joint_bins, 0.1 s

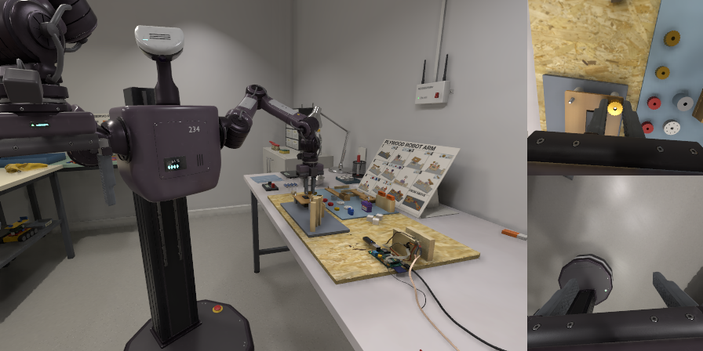R joints -12 139 27 106 -80 48 128, 425 -323 298, 0 0 -100, 0 -100 0, 110. L joints 48 134 -74 122 -61 14 60, 177 544 74, 0 0 -100, 46 89 0, 21. Torso joints 591. Base. Camera 847 -339 410, -72 66 -23, 68 73 -3

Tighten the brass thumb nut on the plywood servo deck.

128 128 128 128 128 128 128 255 122 129 129 128 133 130 87 0 128 128 128 128
